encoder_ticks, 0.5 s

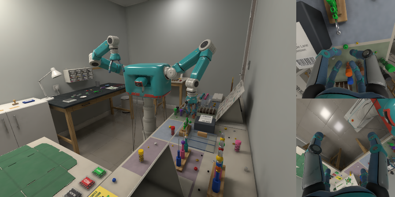R joints 107 36 -50 96 115 -114 2, 349 -61 398, 0 0 -100, 0 100 0, 126, tips 0 -73 123, 72 0 123, 0 72 123, -72 0 123. L joints 17 130 -57 139 -85 37 -27, 200 483 88, 1 0 -100, 60 -80 1, 31, tips 0 23 123, 22 0 123, 0 -22 123, -23 0 123. Torso joints 424. Base. Camera 1150 732 496, -80 -52 -29, -53 85 -5
3269,2459,1481,3142,3354,753,2076,126,0,-73,123,72,0,123,0,72,123,-72,0,123,2245,3533,1402,3634,1082,2472,1739,31,0,23,123,22,0,123,0,-22,123,-23,0,123,424,0,0,2048

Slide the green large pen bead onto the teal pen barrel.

3268,2459,1481,3142,3354,753,2076,126,0,-73,123,72,0,123,0,72,123,-72,0,123,2193,3435,1399,3611,926,2470,1848,32,0,23,123,22,0,123,0,-22,123,-23,0,123,424,0,0,2048
